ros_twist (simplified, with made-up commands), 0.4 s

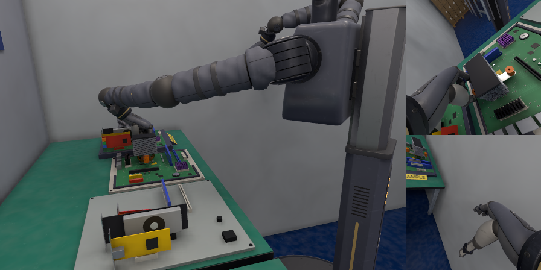R 460 -353 293, 0 0 -100, 100 0 0, 96, tips 15 -12 123, 21 106 124, 4 106 125, -13 107 122, -28 104 102. L 603 248 43, 1 0 -100, 62 79 0, 0, tips 4 -35 124, 28 -56 126, 7 -45 69, -10 -41 62, -22 -41 56. Base. Camera -202 921 388, 59 -76 -29, -80 -60 -3

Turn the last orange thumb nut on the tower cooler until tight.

right_twist: {linear: {x: 0.000, y: 0.000, z: 0.000}, angular: {x: 0.00, y: 0.00, z: 0.00}}
right_gripper: {position: 0.096}
right_thumb: {thumb_x: 0.000, thumb_y: 0.000, thumb_z: 0.000}
right_index: {index_x: 0.000, index_y: 0.000, index_z: 0.000}
right_middle: {middle_x: 0.000, middle_y: 0.000, middle_z: 0.000}
right_ring: {ring_x: 0.000, ring_y: 0.000, ring_z: 0.000}
right_little: {little_x: 0.000, little_y: 0.000, little_z: 0.000}
left_twist: {linear: {x: 0.000, y: 0.000, z: 0.000}, angular: {x: 0.00, y: 0.00, z: 0.00}}
left_gripper: {position: 0.011}
left_thumb: {thumb_x: 0.033, thumb_y: 0.020, thumb_z: 0.000}
left_index: {index_x: -0.033, index_y: -0.018, index_z: 0.000}
left_middle: {middle_x: 0.000, middle_y: 0.000, middle_z: 0.000}
left_ring: {ring_x: 0.000, ring_y: 0.000, ring_z: 0.000}
left_little: {little_x: 0.000, little_y: 0.000, little_z: 0.000}
cmd_vel: {linear: {x: 0.000, y: 0.000}, angular: {z: 0.000}}
